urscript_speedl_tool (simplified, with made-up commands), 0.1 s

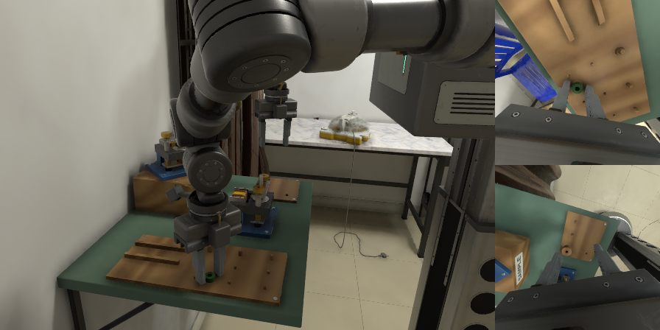R 81 291 980, 0 100 0, 96 0 29, 60. L -63 410 541, 0 100 0, 79 0 62, 29. Base. Camera 435, 1 35 94, 100 -2 0

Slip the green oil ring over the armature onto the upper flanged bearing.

right: speedl(in_tool([0.000, 0.000, 0.000, 0.00, 0.00, 0.00]), a=5)
right: rq_move(115)
left: speedl(in_tool([0.000, 0.000, 0.000, 0.00, 0.00, 0.00]), a=5)
left: rq_move(189)
set_base([0.000, 0.000, 0.00])
